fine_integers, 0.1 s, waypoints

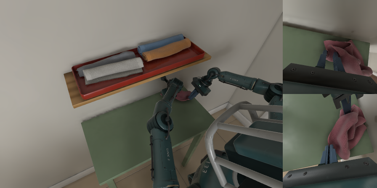R 533 -263 30, 10 47 -88, 99 0 11, 2. L 616 -137 25, 41 -10 -91, -6 -100 8, 22. Base. Camera 53 316 836, 60 -29 -75, -44 -90 -1
53256,-26281,3043,-19538,-20158,-6093,249,61645,-13738,2524,29800,-585,6458,2151,0,0,0

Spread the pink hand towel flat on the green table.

53237,-26291,3002,-19593,-20223,-6028,328,61577,-14046,2322,29795,-716,6399,1752,0,20,-3
